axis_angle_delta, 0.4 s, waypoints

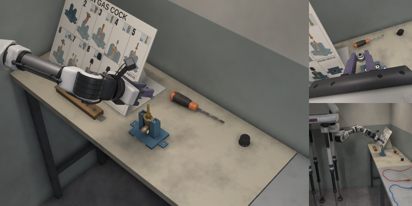R 776 -72 164, 83 -7 -56, -9 -100 0, 23. Base. Camera 106 -751 1025, 52 50 -69, 69 -72 -1

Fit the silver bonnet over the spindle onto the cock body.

position: -1.9 -2.2 -0.9; rotation: 0.77 0.62 -0.14 0.5; gripper: 1.6
base: 0.0 0.0 0.0
